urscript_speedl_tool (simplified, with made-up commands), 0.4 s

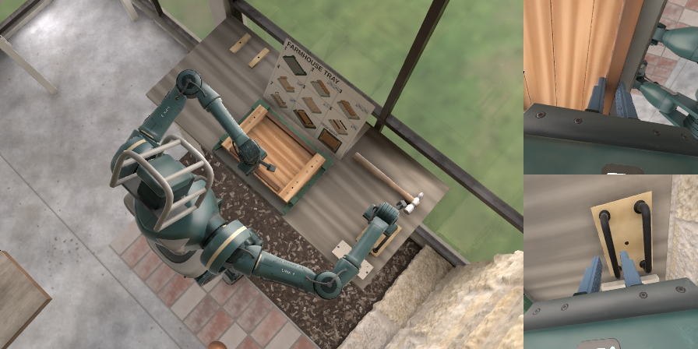R 312 1662 279, 0 100 0, 73 0 -69, 31. L -130 1664 505, 1 100 0, -68 0 -73, 18. Base. Camera 1744, -6 96 28, 100 6 0

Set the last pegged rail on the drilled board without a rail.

right: speedl(in_tool([0.000, 0.000, 0.000, 0.00, 0.00, 0.00]), a=5)
right: rq_move(184)
left: speedl(in_tool([0.001, 0.002, 0.020, 0.00, 0.00, 0.02]), a=5)
left: rq_move(255)
set_base([0.000, 0.000, 0.000])
